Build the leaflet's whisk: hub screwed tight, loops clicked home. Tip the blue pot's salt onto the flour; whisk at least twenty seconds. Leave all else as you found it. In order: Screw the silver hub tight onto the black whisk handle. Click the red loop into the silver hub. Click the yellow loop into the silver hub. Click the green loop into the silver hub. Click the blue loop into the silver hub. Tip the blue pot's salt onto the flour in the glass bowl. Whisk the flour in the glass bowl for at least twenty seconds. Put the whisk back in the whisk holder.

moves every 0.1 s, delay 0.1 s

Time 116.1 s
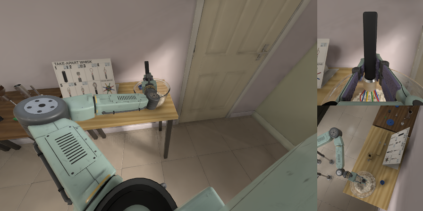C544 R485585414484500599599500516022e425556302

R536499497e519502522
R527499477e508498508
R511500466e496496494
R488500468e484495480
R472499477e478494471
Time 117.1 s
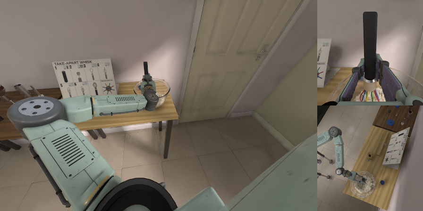C544 R482585413484501599599500516022e424556300

R540499510e524504529
R538500486e517500518
R526500467e505497504
R500499461e489493486
R478499465
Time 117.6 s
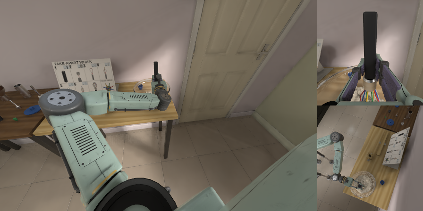C544 R496585405484500599599500516022e429555306

R462500484
R458500507
R470500529
R490500541
R517500537
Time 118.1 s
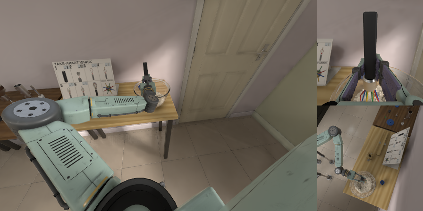C544 R481585411484500599599500516022e422556298

R535500524e526504533
R542499499e523500526
R536499476e513498513
R515499462e497496495
R492500460e484493480
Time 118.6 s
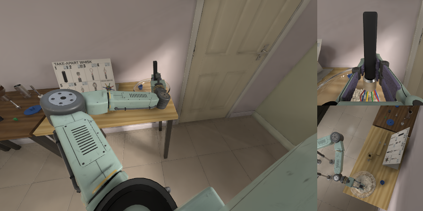C544 R496585408484500599599500516022e430556307

R471500475
R460500493
R464500516500500500500
R478500533
R502500536
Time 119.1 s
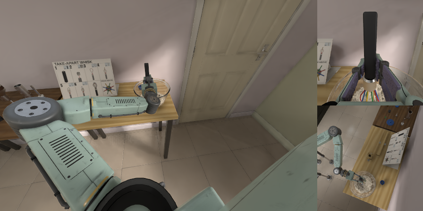C544 R481585408485500599599500515022e422555298

R522500529e523502529
R535499510e523501527
R537499491e517501519
R523500473e504499504
R505499465e492495490
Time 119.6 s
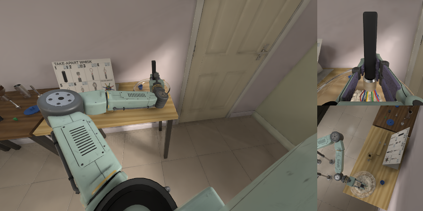C544 R495585410485500599599500515022e430556307

R483499471e483494478
R470500483
R466500503
R471500519
R483500517
